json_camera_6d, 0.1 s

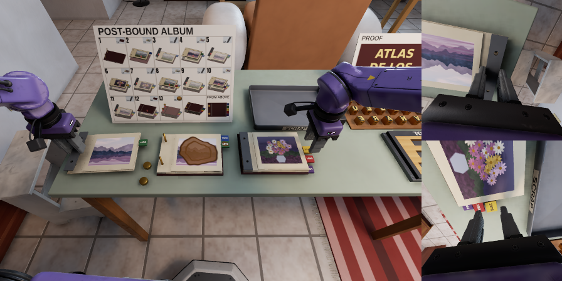R 299 7 601, 11 59 80, 0 -80 60, 35. L -402 21 606, 1 60 80, -100 4 -3, 25. Base. Head 4 53. Camera 545, 0 -60 -80
{"right": {"position": [0.299, 0.007, 0.601], "rotation": [-0.994, 0.070, 0.086, -0.004, -0.802, 0.597], "gripper": 0.035}, "left": {"position": [-0.402, 0.021, 0.606], "rotation": [0.049, 0.799, -0.599, -0.999, 0.043, -0.025], "gripper": 0.025}, "base": [0.000, 0.000, 0.000], "head": [0.071, 0.930]}

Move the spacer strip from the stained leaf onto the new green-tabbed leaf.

{"right": {"position": [0.299, 0.007, 0.601], "rotation": [-0.994, 0.070, 0.087, -0.004, -0.803, 0.597], "gripper": 0.035}, "left": {"position": [-0.403, 0.028, 0.615], "rotation": [0.049, 0.801, -0.597, -0.999, 0.040, -0.029], "gripper": 0.023}, "base": [0.000, 0.000, 0.000], "head": [0.072, 0.929]}
